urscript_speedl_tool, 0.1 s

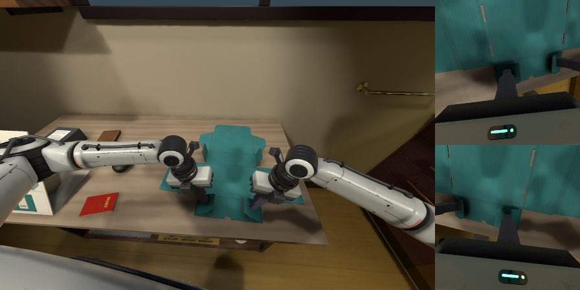R 128 512 213, -23 97 2, 97 23 -10, 0. L -48 512 233, 23 97 -3, 97 -23 -10, 0. Base. Head 12 45. Camera 546, 0 71 71, 100 0 0

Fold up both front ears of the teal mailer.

speedl(in_tool([-0.001, -0.012, 0.005, 0.00, 0.00, 0.00]), a=5) # right
rq_move(255) # right
speedl(in_tool([0.001, 0.003, 0.015, 0.00, 0.00, 0.00]), a=5) # left
rq_move(255) # left
set_base([0.000, 0.000, 0.00])
set_head([0.00, 0.00])
